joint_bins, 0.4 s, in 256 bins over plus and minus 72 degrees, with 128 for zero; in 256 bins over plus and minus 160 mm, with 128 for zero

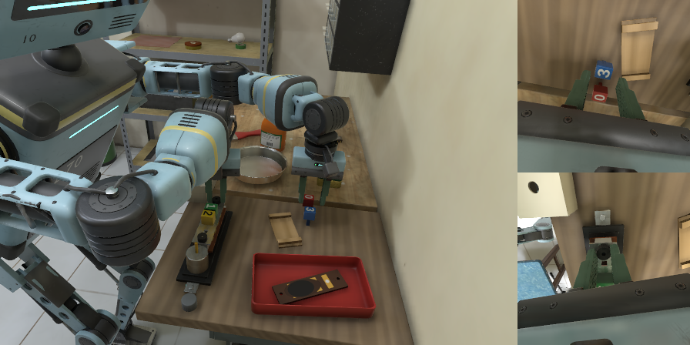R joints 118 10 -84 100 89 -96 165, 435 25 68, 0 0 -100, 96 27 0, 20. L joints 124 3 -90 43 93 -93 -45, 659 61 84, 0 0 -100, -100 -9 0, 39. Torso joints 363. Base. Camera 655 -587 563, -16 82 -55, 97 22 4

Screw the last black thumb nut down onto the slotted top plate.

128 128 128 128 128 128 129 70 128 128 128 128 128 128 128 89 128 128 128 128
